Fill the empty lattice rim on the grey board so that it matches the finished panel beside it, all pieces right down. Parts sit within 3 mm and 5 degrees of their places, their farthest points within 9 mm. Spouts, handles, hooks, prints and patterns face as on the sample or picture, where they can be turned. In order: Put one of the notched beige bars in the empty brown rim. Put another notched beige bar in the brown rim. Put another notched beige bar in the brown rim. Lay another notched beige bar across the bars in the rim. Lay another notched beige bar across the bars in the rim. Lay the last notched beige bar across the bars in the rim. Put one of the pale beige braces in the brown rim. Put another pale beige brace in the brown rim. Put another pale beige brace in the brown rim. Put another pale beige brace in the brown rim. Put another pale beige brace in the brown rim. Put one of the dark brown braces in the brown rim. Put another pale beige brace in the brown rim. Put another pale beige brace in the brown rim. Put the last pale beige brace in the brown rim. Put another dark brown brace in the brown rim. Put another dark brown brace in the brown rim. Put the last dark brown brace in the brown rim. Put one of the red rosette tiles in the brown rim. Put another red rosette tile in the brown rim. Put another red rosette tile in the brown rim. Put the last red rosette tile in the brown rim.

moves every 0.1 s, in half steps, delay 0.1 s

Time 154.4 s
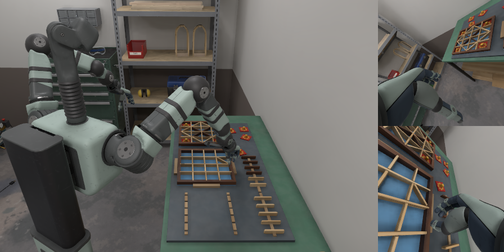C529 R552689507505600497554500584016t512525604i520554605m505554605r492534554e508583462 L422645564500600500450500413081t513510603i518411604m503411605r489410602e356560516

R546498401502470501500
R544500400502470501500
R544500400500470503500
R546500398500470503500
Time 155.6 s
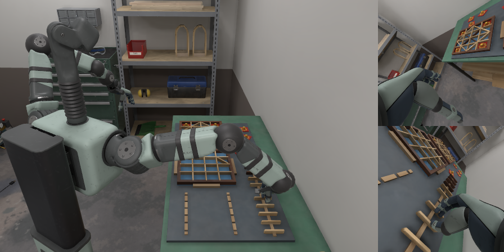C529 R579693452500600500499500600016t512525604i520554605m505554605r492534555e529606420 L423645564500600500450500413081t513510603i518411604m503411605r489410602e356560516

R498504499500500500500
hold
hold
hold
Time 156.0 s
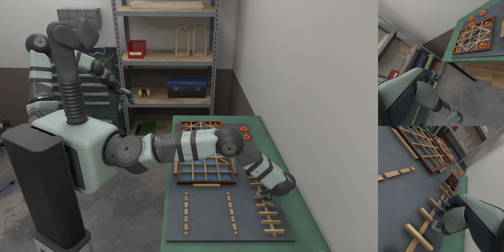C529 R579695452500600500499500600016t512525604i520554605m505554605r492534555e530607420 L423645564500600500450500413081t513510603i518411604m503411605r489410602e356560516

hold
hold
R496498502
R496496502
hold
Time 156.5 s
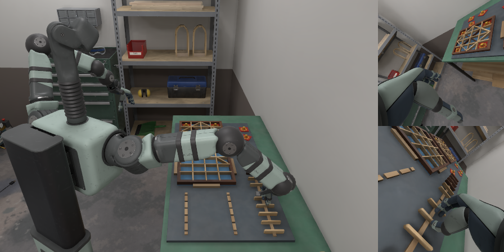C529 R579695453500600500499500600016t512525604i520554605m505554605r492534555e530607420 L423645564500600500450500413081t513510603i518411604m503411605r489410602e356560516

hold
R496498499
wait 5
R498506499
R498516499
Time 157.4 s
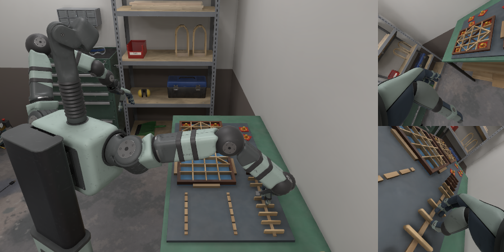C529 R579695453500600500499500600016t512525604i520554605m505554605r492534555e530607420 L423645564500600500450500413081t513510603i518411604m503411605r489410602e356560516

R498520499
R498518499i500499500m500499500
R497514498t501501500m500499500
R496508499t501506499i500497499m500498499r500500498
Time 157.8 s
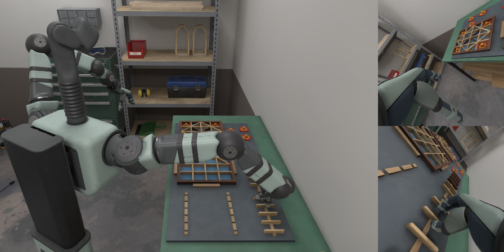C529 R579699453500600500499500600015t512525604i520553605m505553605r492534555e530611420 L423645564500600500450500413081t513510603i518411604m503411605r489410602e356560516

Rt500502500i500499500m500499500r500500501
Rt500502500i500499500r500500501
Rt500498501i500501501m500501501
Rt500502501i500497501m500497501
Rt500503500i500495500m500496500
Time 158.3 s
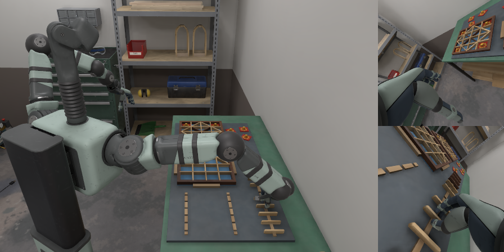C529 R579700453500600500499500600012t513527604i520552605m505552605r492534556e530611420 L423645564500600500450500413081t513510603i518411604m503411605r489410602e356560516

Rt500505500i500494500m500495500
Rt500505500i500493500m500495500
Rt500504500i500494500m500495500
Rt500499500i500499499m500494500
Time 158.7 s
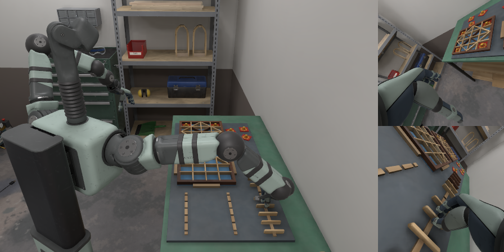C529 R579700453500600500499500600003t513530605i521546607m505547606r492534556e530611420 L423645564500600500450500413081t513510603i518411604m503411605r489410602e356560516

Rt500505498i499495498m500498499
R498500499t501511497i499494498m500498498r500500498
Ri499496498
Rt501510497r500500497
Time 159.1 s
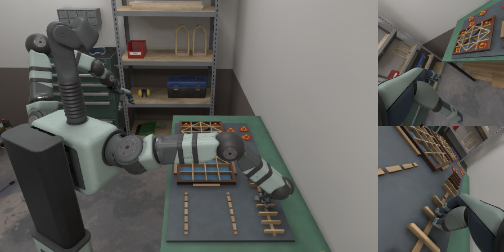C529 R579700453500600500499500600002t513530605i520544606m506545605r492534555e530611420 L423645564500600500450500413081t513510603i518411604m503411605r489410602e356560516

hold
R497498498r500500498
R497490498
R498478499r500500498
R497470500
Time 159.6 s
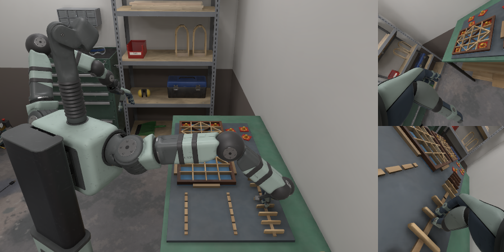C529 R579699453500600500499500600002t512530605i520544606m506546605r492534552e530610420 L423645564500600500450500413081t513510603i518411604m503411605r489410602e356560516

R492464507500498500500i500498499r500500498
R480460528499490502500
R467458551500480503500
R453468575500472503500t503510497r500501499
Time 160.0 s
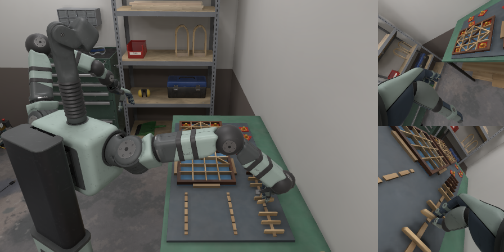C529 R577692455500600500496500600002t511530605i520543606m506546605r492534550e529605422 L423645564500600500450500413081t513510603i518411604m503411605r489410602e356560516

R443482590499466504500
R439494595499464507500
R439496595501464506500
R439496595502464504500
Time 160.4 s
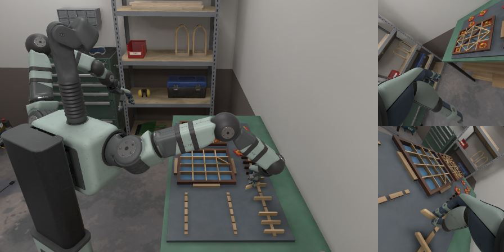C529 R566689473496600499473500596001t512530605i520543606m506546605r492535549e528601433 L423645564500600500450500413081t513510603i518411604m503411605r489410602e356560516

R438496597499464504500
R438498597499462504500
R439498595501464506500
R444502586501468506500
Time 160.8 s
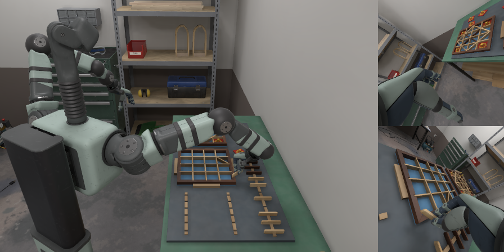C529 R553688494493600497448499585002t512530605i520543606m506546605r492535549e526604446 L423645564500600500450500413081t513510603i518411604m503411605r489410602e356560516

R450506575500470503500t504510497m499496498r500501499
R465510554502478501500
R477512533502488501500
R489512514
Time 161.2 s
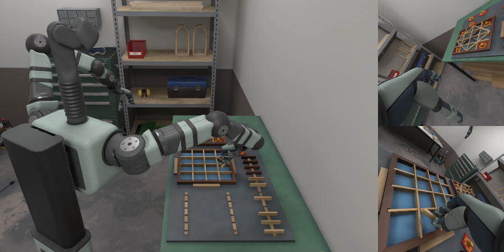C529 R543690510491600495431497572002t512530605i520543606m505546605r492536548e524612455 L423645564500600500450500413081t513510603i518411604m503411605r489410602e356560516

R493508505500498500500
R496504499
hold
hold
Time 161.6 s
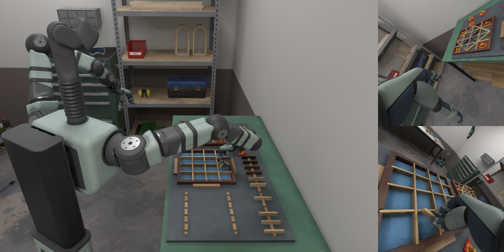C529 R542692512491599495429497570002t512530605i520543606m505546605r492536548e524616456 L423645564500600500450500413081t513510603i518411604m503411605r489410602e356560516

hold
hold
hold
hold
R497498498
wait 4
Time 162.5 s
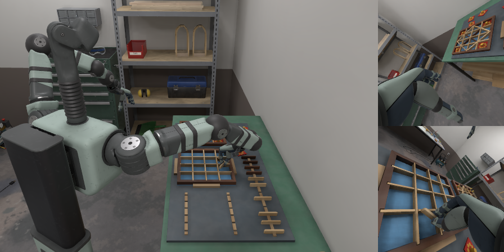C529 R542693512491599495429497570002t512530605i521543606m505546605r492536548e524615456 L423645564500600500450500413081t513510603i518411604m503411605r489410602e356560516

hold
R498498496498506499500
R498500496496514499500
R497502495494518498500
R497502495495518496500
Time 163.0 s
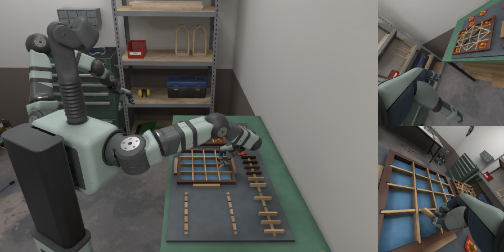C529 R542693511491599494432498574002t512530605i521543606m505546605r492536548e524614457 L423645564500600500450500413081t513510603i518411604m503411605r489410602e356560516

R498506496497512498500
R498508499
R499508502
R500504503501500498500
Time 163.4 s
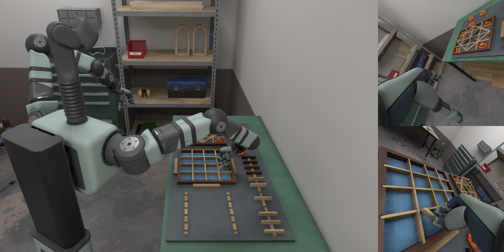C529 R542694511492599492439501579002t513530605i521544606m505546605r492536548e523611458 L422645564500600500450500413081t513510603i518411604m503411605r489410602e356560516

R500502500505500494500
R494504498510498487500
R491506495514498486500
R492508494514500486500
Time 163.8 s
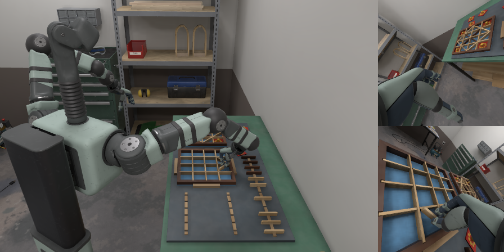C529 R543696511496600496439501579002t513530605i521544606m505546605r492536548e522609459 L423645564500600500450500413081t513510603i518411604m503411605r489410602e356560516

R494508495509500492500
Ri499497499m500498499
R496504499500500500500
R496502499
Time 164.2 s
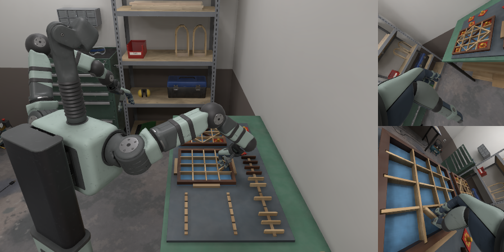C529 R542697511503600503439499579002t513530605i521543606m505546605r492536548e521606460 L422645564500600500450500413081t513510603i518411604m503411605r489410602e356560516

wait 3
R496500499500500500500
hold
hold
R496506499t503517494i498495498m500496498
R496512499t504523490i497492496m499492496
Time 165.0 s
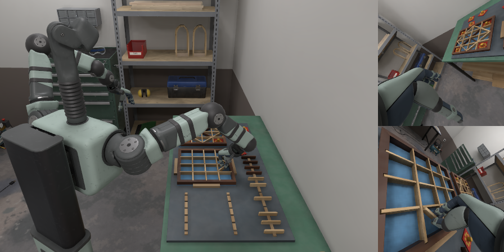C529 R542697511503600503439499579002t513530605i520543606m505546605r492536548e520606460 L423645564500600500450500413081t513510603i518411604m503411605r489410602e356560516

R496516499t505525489i497491496m499492496
R496516499
R497514498r500500499
R497512498
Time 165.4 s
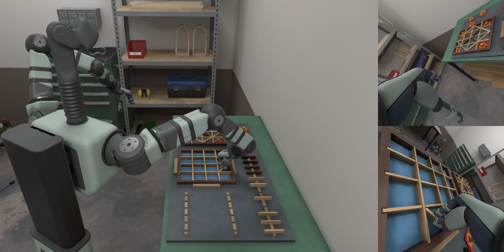C529 R542700511503600504439499579001t512531605i519542606m505545604r492536548e521608461 L422645564500600500450500413081t513510603i518411604m503411605r489410602e356560516

hold
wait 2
R497508498t503513496i500496499m500496499
R497506498t499500500i500501500m500499500
R497504498t500499500m500501500
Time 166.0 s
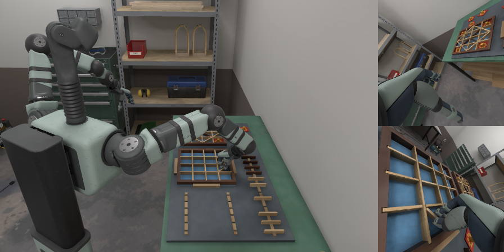C529 R542700511503600504439499579001t512530605i519542606m505545605r492536547e521608461 L422645564500600500450500413081t513510603i518411604m503411605r489410602e356560516

hold
Rt501500500i500502501m500502500
R498498496i500503501
R498488499t501496499i499507500m500507500
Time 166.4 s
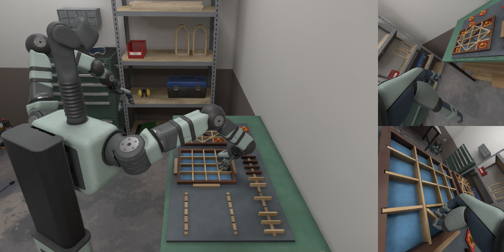C529 R542700511503600503439499579004t511527605i519543606m505546604r492536547e521608461 L422645564500600500450500413081t513510603i518411604m503411605r489410602e356560516

R498476499t501494499i500512499m500511500r500499504
R498466499500502500500t501496500i501512500r500498505
R505460497500504500500t501501500i501504500m500502501r500498506
R526462487500514500500t500501500i501501500m500500501r500499505
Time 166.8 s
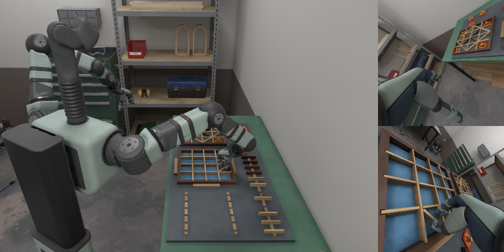C529 R542696511503600503440499580018t512523604i519553606m505555604r492535550e520605460 L423645564500600500450500413081t513510603i518411604m503411605r489410602e356560516

R547468476499524502500t500501500m500499501
R561482469499532502500m500499500
R565492467499534502500
R566498466499536502500
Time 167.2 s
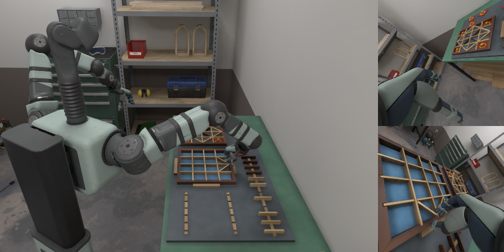C529 R553690506502600502456499590017t512524605i520554606m505555605r492534555e523602452 L423645564500600500450500413081t513510603i518411604m503411605r489410602e356560516

R566500466499536502500
R565500467499536502500
R563500469499534502500
R558504472499530502500
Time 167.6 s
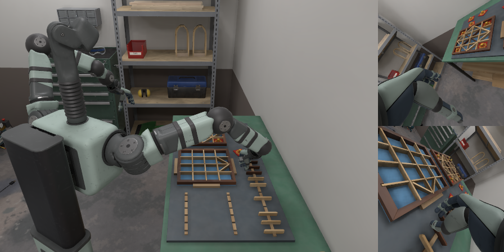C529 R566690500501600501478500597017t512524605i520554606m505554605r492534555e526605447 L423645564500600500450500413081t513510603i518411604m503411605r489410602e356560516

R548510475499526502500
R532514482500518500500
R516516490500510497500
R507514495500506497500
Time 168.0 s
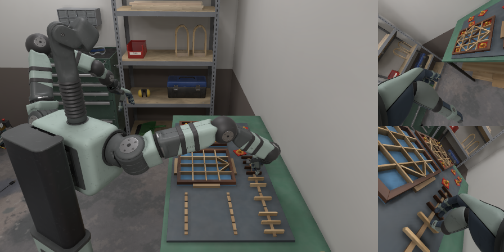C529 R577692495499600500496500600017t512524605i520554606m505554605r492534555e528610442 L423645564500600500450500413081t513510603i518411604m503411605r489410602e356560516

R500508497500502500500
hold
R496500499
hold
